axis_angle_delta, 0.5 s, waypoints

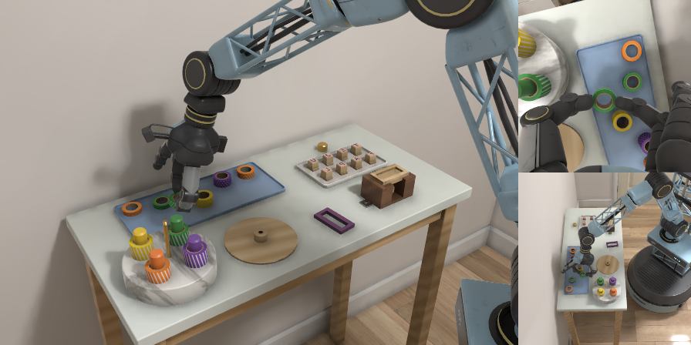R 741 -163 58, 29 11 -95, 47 -88 4, 32, tips 0 -29 158, 30 115 164, 0 26 160, -30 116 164. Camera 368 702 676, 19 -83 -52, -98 -22 -1

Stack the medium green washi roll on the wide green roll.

position: -1.8 5.5 4.8; rotation: 0.00 -0.03 1.00 22.2; gripper: 1.7; thumb: 0.0 0.8 -0.3; index: 0.0 -1.2 0.8; middle: 0.0 -1.1 -0.4; ring: 0.0 -1.4 0.9
